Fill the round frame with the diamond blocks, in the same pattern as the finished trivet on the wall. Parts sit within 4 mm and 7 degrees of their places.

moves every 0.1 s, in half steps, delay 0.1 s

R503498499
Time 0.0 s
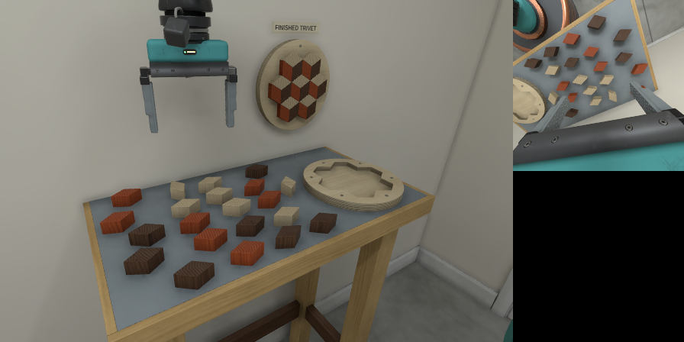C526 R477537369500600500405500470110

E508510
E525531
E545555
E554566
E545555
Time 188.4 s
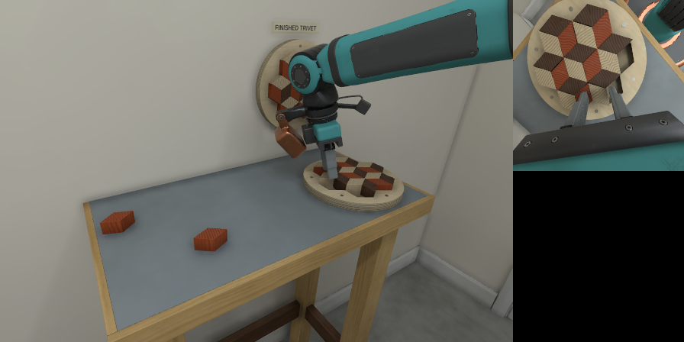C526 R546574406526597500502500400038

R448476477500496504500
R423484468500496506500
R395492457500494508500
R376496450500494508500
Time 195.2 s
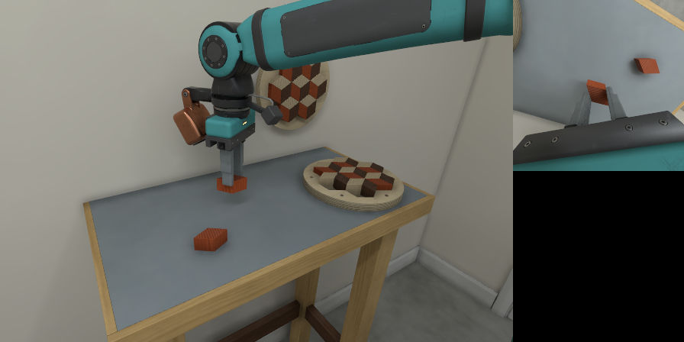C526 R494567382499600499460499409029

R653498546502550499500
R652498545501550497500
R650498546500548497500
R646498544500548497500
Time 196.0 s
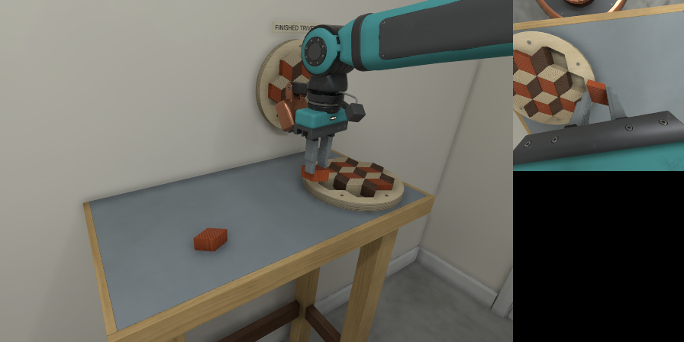C526 R537567395499600499421499439029

R547504514501514498500
R528502509501508498500
hold
hold
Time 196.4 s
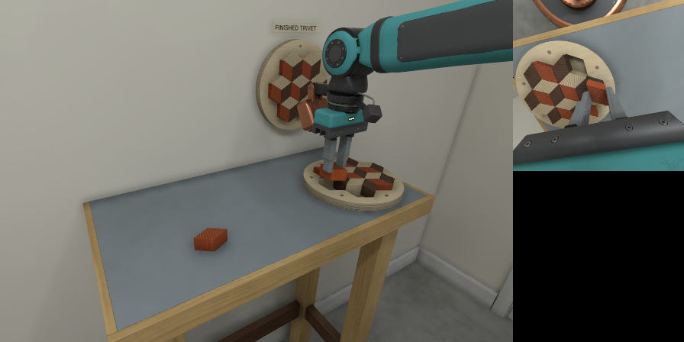C526 R546568398500600500415499447029

hold
R501498498
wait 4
R499500497
hold
hold
R498504496
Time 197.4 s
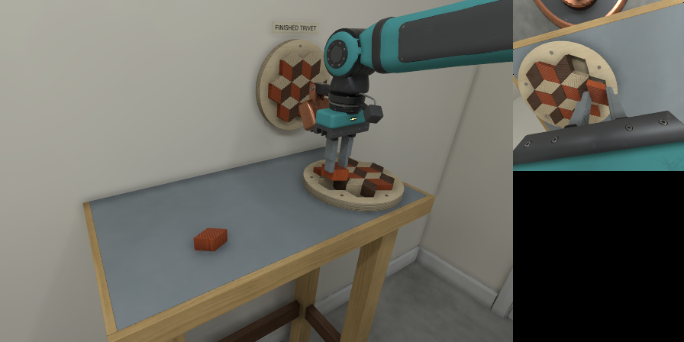C526 R546568398500600500415500447029

R496510495
R496518495
R497522498
R502524501
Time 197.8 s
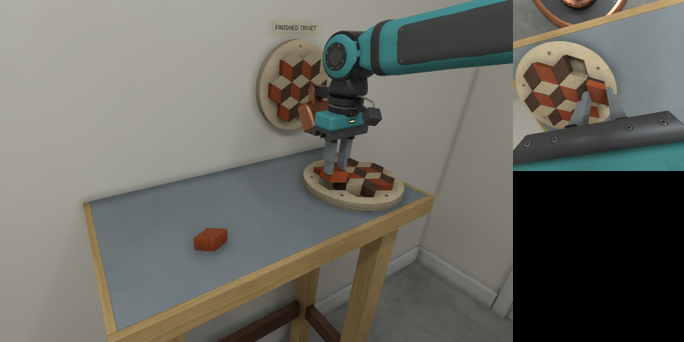C526 R546570398500600500415500447029

R502522504
R502522504
R502518501
R500514500
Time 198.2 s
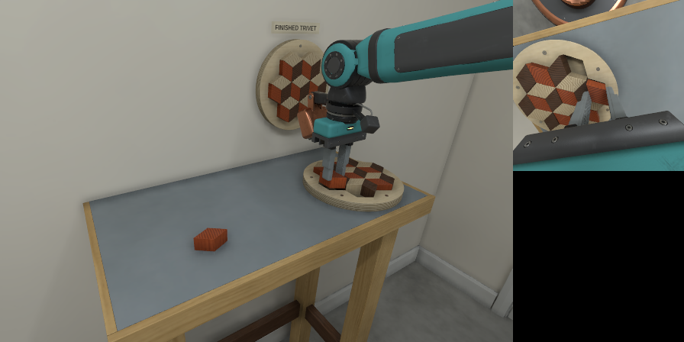C526 R546574398500600500415500447029

R501508498
R501504498
R501502498500500500510
R501500498500500500509
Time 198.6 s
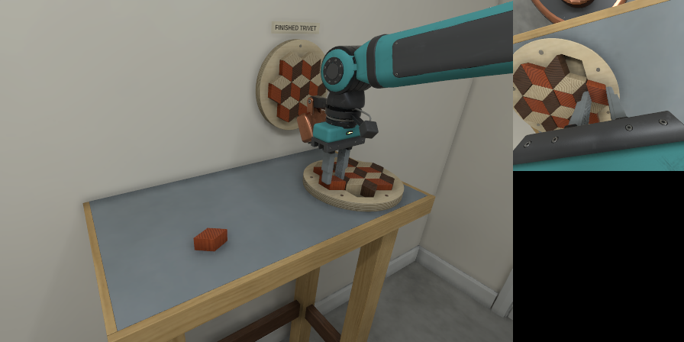C526 R546575398500600500415500447031

hold
hold
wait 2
R499488497
R498478496
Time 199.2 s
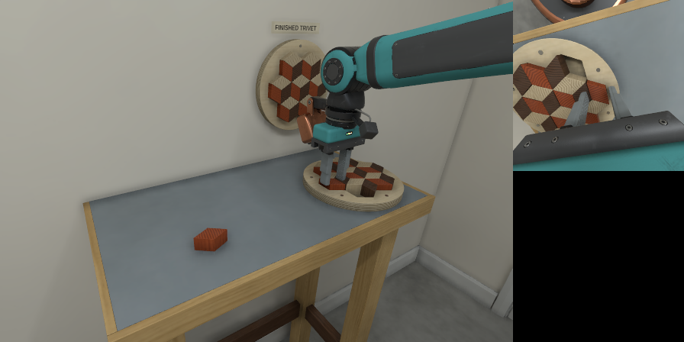C526 R546575398500600500415500447038

R491470492500496500500
R480466483500492500507
R459474468500482500500
R436482452500472500500
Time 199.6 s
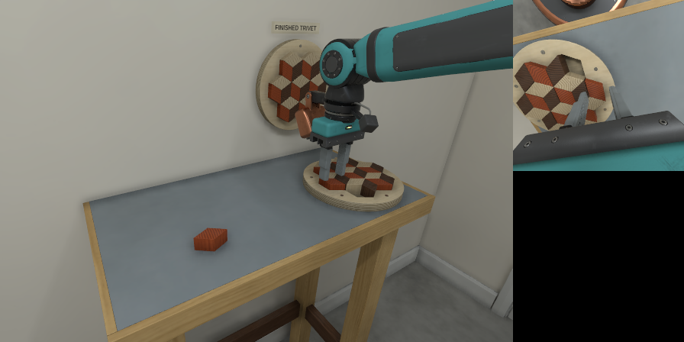C526 R543571397500600500417500445045

R413490435500462500500
R396494423500454500500
R386496415500450500500
R382498410499448501500
